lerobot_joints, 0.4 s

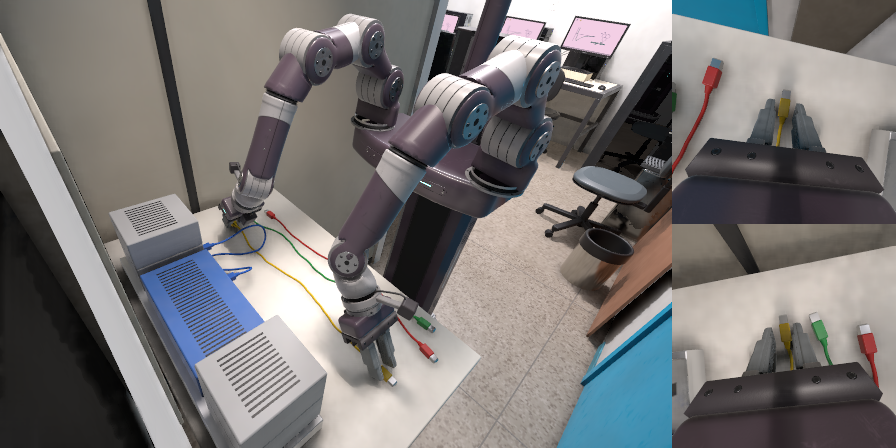R joints -7 47 38 72 122 -43 145, 479 -268 823, 2 -58 -81, -100 -3 0, 26. L joints -6 37 58 57 130 -45 139, 464 267 822, -2 54 -84, 100 2 -1, 26. Torso joints 733. Base. Camera 773 397 1377, -57 -54 -61, -74 66 11
{"right_j1.pos": -6.9, "right_j2.pos": 47.4, "right_j3.pos": 37.9, "right_j4.pos": 71.6, "right_j5.pos": 122.4, "right_j6.pos": -43.2, "right_j7.pos": 145.5, "right_grip.pos": 28, "left_j1.pos": -6.1, "left_j2.pos": 37.1, "left_j3.pos": 57.7, "left_j4.pos": 57.4, "left_j5.pos": 130.2, "left_j6.pos": -44.8, "left_j7.pos": 138.7, "left_grip.pos": 28, "t1.pos": 732.7, "forward.pos": 0.0, "left.pos": 0.0, "turn_left.pos": 0.0}

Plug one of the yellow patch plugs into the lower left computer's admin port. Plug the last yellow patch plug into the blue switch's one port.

{"right_j1.pos": -6.6, "right_j2.pos": 47.9, "right_j3.pos": 38.2, "right_j4.pos": 71.2, "right_j5.pos": 121.8, "right_j6.pos": -42.8, "right_j7.pos": 146.0, "right_grip.pos": 28, "left_j1.pos": -5.7, "left_j2.pos": 37.7, "left_j3.pos": 57.9, "left_j4.pos": 57.0, "left_j5.pos": 129.6, "left_j6.pos": -44.3, "left_j7.pos": 139.0, "left_grip.pos": 28, "t1.pos": 732.6, "forward.pos": 0.1, "left.pos": 0.0, "turn_left.pos": 0.0}
